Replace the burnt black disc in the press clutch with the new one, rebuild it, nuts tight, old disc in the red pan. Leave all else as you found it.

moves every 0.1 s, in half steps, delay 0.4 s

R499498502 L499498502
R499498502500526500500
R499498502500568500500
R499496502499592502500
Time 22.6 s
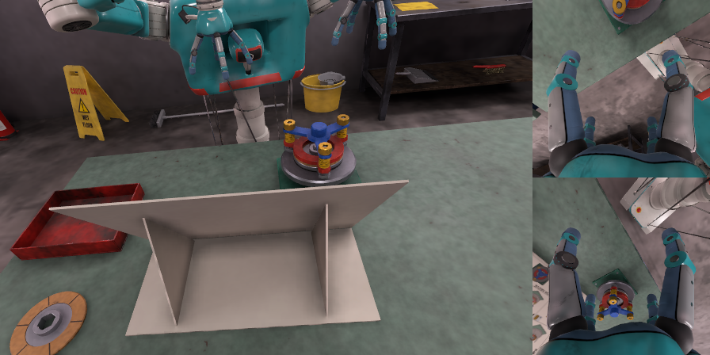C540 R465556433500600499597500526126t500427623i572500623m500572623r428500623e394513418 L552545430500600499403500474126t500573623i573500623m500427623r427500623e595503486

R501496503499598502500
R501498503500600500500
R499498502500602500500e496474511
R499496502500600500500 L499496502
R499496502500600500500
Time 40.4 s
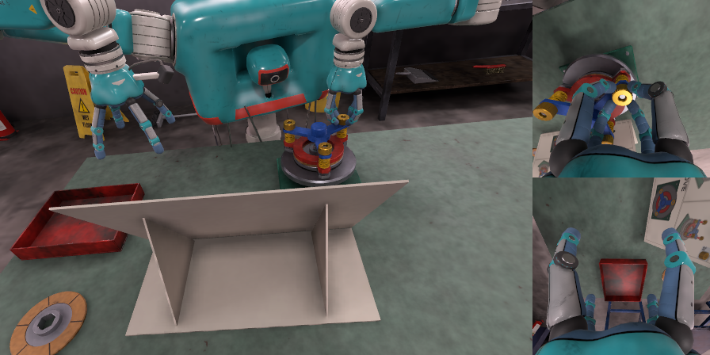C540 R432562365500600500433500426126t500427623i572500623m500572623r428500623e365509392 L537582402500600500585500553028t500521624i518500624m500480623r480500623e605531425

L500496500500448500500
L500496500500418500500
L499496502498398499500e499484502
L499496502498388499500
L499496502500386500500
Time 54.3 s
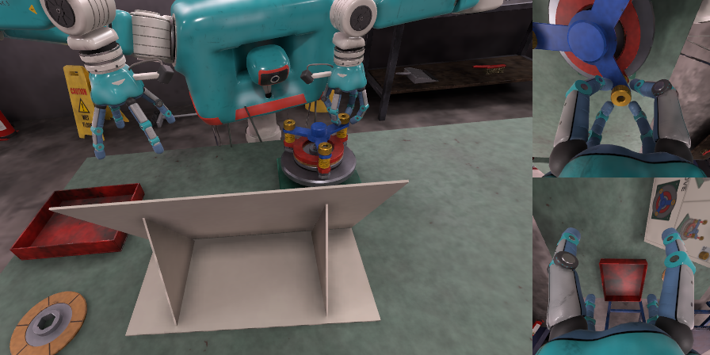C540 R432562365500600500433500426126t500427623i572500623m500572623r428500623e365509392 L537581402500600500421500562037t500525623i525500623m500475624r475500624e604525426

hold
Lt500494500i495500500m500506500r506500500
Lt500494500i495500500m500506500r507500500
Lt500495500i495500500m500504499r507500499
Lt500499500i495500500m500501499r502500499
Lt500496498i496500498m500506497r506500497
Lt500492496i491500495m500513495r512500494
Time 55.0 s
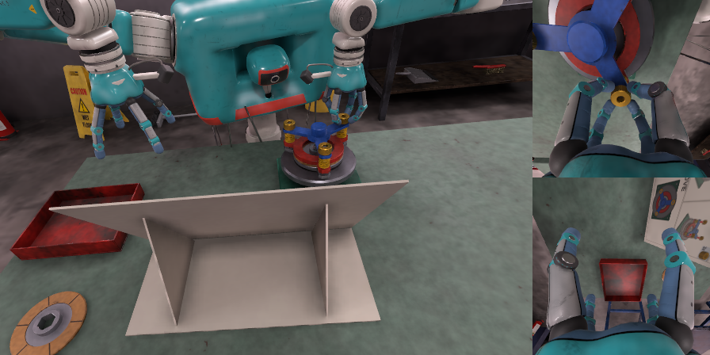C540 R432562365500600500433500426126t500427623i572500623m500572623r428500623e365509392 L537581402500600500421500562027t500519623i521500623m500479624r480500624e604525426

Lt500489495i487500493m500517493r517500492
Lt500491496i490500495m500513495r514500494
L500496500500482500500
L500496500500450500500
L500496500500420500500
L499496502498400499500
L499498502498390499500e496480502
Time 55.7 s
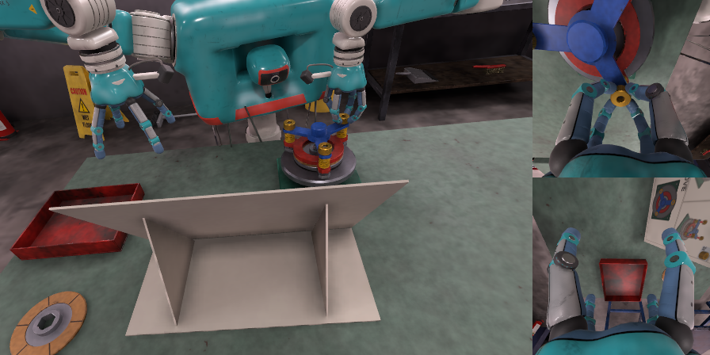C540 R432562365500600500433500426126t500427623i572500623m500572623r428500623e365509392 L537581402500600500421500562022t500517624i518500623m500481624r482500624e604525426

L501498503500386500500
L501496503500386500500
L501496503501386498500
L501496503501384498500t500490496i488500495m500514494
L501496503499384497500t500489495i486500494m500516493r515500493
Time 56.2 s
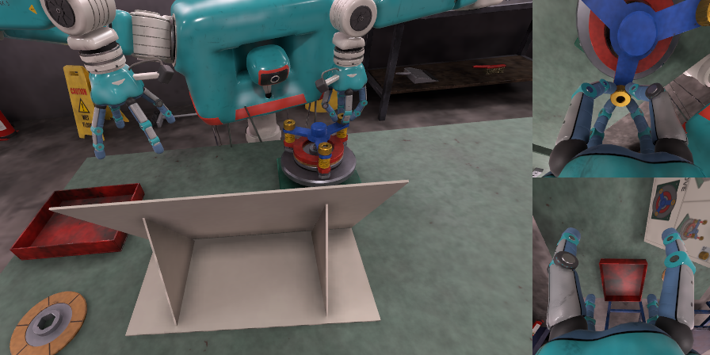C540 R432562365500600500433500426126t500427623i572500623m500572623r428500623e365509392 L537581402500600500400500491023t500517624i518500623m500481624r482500624e604522426

L501494503498386499500t500488494i485500493m500517492r517500492e495478504
L499494502498386499500
L498492503500396500500
L498492503500416500500
L498492503500446500500
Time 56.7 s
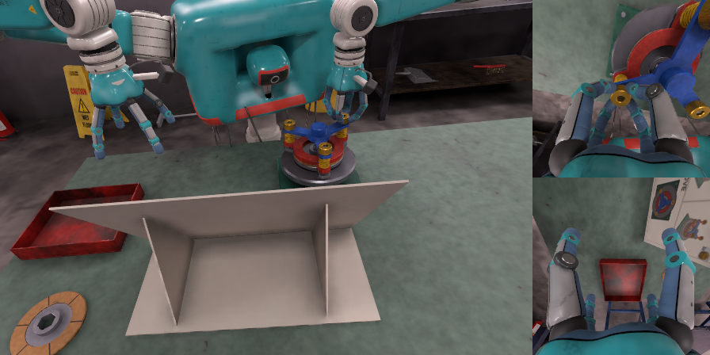C540 R432562365500600500433500426126t500427623i572500623m500572623r428500623e365509392 L537581402500600500462501408022t500517624i518500623m500481624r482500624e604519427

L498492503500476500500
hold
hold
L498492503500468500500
L498492503500434500500
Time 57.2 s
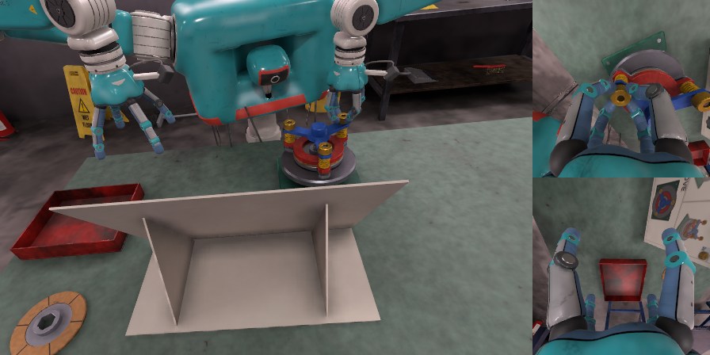C540 R432562365500600500433500426126t500427623i572500623m500572623r428500623e365509392 L537581402500600500543500410022t500517624i518500623m500482624r482500624e603515427

L498492503501420498500
L498492503499418497500e493478503
L498492503498418499500e492476505
L498492503500420500500
L499492502500432500500
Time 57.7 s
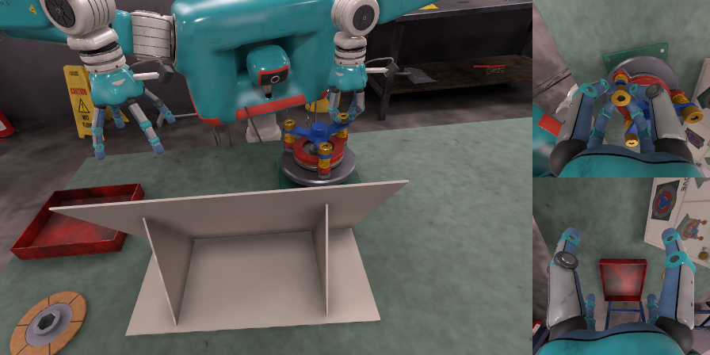C540 R432562365500600500433500426126t500427623i572500623m500572623r428500623e365509392 L537581402499600500566501425022t500517624i518500623m500482624r482500624e603514428

L497492501500450500500
L497492501500472500500
hold
hold
L499498502500500500500
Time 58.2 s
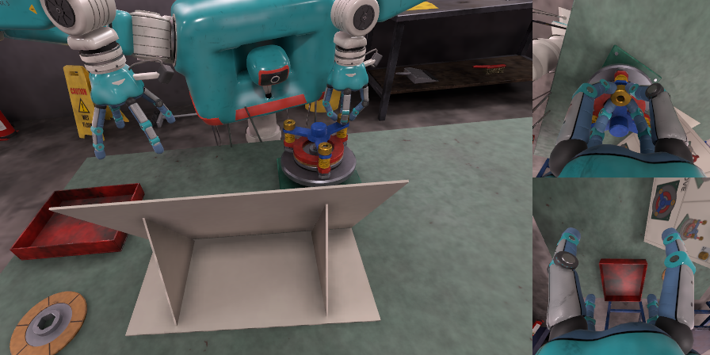C540 R432562365500600500433500426126t500427623i572500623m500572623r428500623e365509392 L537581402500600500599500488022t500517624i518500623m500481624r482500624e602510428

hold
L499496502
hold
Lt500490495i487501494m500514494r514501494
L499494502500506500500t500496498i495500498m500506498r506500498
L497492501500514500500t500501500i501500500m500499500r499500500
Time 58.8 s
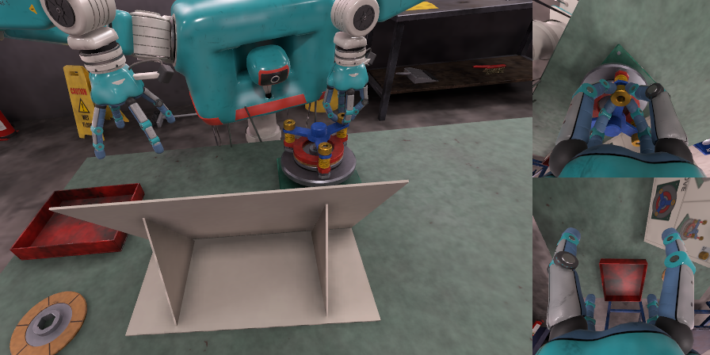C540 R432562365500600500433500426126t500427623i572500623m500572623r428500623e365509392 L537581402500600501600500501022t500517624i518500623m500482624r482500624e602509429

L497492501500530500500t500502500i502500500m500498500r498500500
L499494502500546500500t500503500i503500500m500497500r497500500
L499498502500574500500t500503499i503500499m500496499r496500499
L499500502500600500500t500507499i506500499m500494499r494500499
L499500502499612502500t500505500i504500500m500496500
L501502503499616502500t500503500m500498500r497500500e505516499
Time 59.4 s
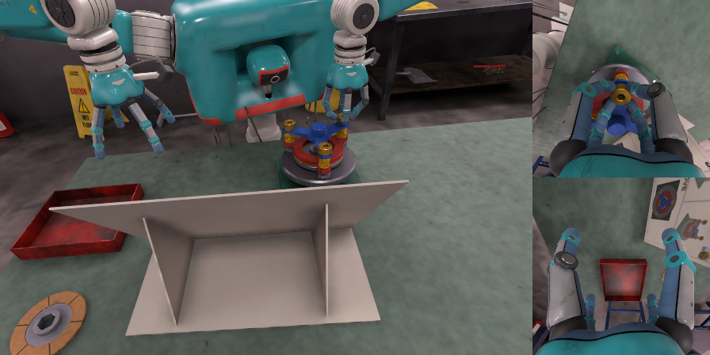C540 R432562365500600500433500426126t500427623i572500623m500572623r428500623e365509392 L537580402500600501599500484026t500520624i520500624m500480624r480500624e602510428

L501502503500618500500
L499500502500618500500
L500500500500616500500
L500498500500616500500
L499496502500618500500e499510497
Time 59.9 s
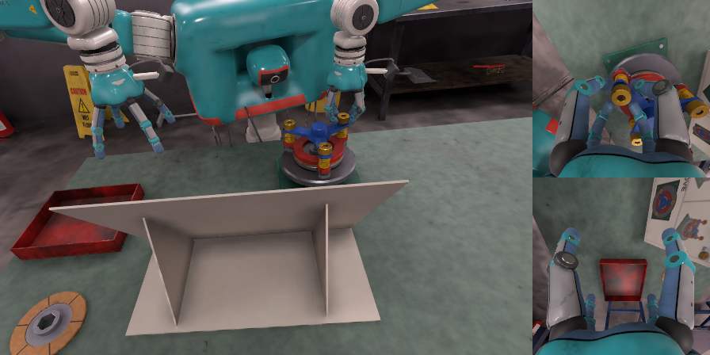C540 R432562365500600500433500426126t500427623i572500623m500572623r428500623e365509392 L537581402500600500542500409037t500525623i525500623m500475623r475500623e603514428

L499498502502618501500
L499498502502616501500
L499498502499616502500
L499498502499618502500
L501496503500618500500e503510499
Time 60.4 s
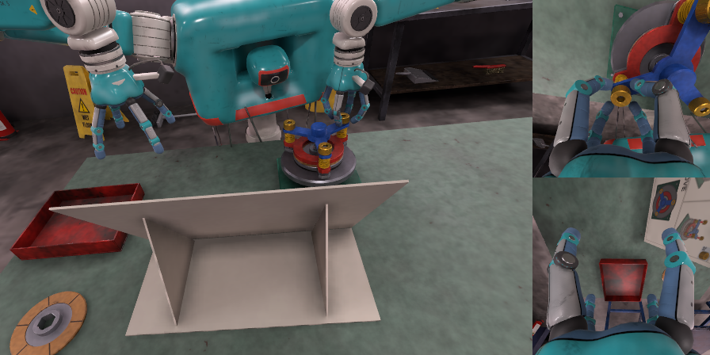C540 R432562365500600500433500426126t500427623i572500623m500572623r428500623e365509392 L537581402501600500438501422037t500525623i525500623m500475623r475500623e604519426

L500498500500616500500
L500498500499616502500
L499498502502618501500
L499498502500616500500e501510498
L499498502500600500500
